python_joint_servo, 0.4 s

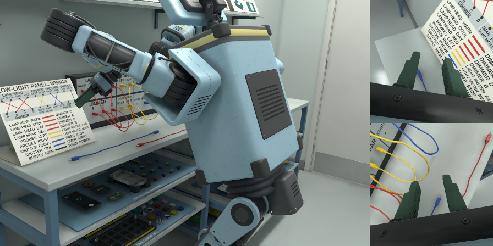R joints 147 18 -114 120 91 -97 -31, 437 -151 1059, 37 -50 -78, -82 -58 -2, 36. L joints 146 41 -120 134 73 -106 -39, 435 296 1057, 42 61 -67, 82 -57 0, 36. Torso joints 436. Base. Camera -550 1066 1338, 55 -79 -27, -81 -58 5
right.servo_j([2.565, 0.319, -1.994, 2.100, 1.596, -1.695, -0.549])
right.gripper.move(0.036)
left.servo_j([2.547, 0.721, -2.094, 2.344, 1.271, -1.854, -0.686])
left.gripper.move(0.036)
torso.move(0.436)
base.move(0.000, 0.000, 0.000)

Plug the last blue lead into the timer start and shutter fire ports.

right.servo_j([2.565, 0.321, -1.994, 2.101, 1.595, -1.694, -0.550])
left.servo_j([2.547, 0.720, -2.094, 2.344, 1.271, -1.854, -0.685])
base.move(0.000, 0.008, 0.000)
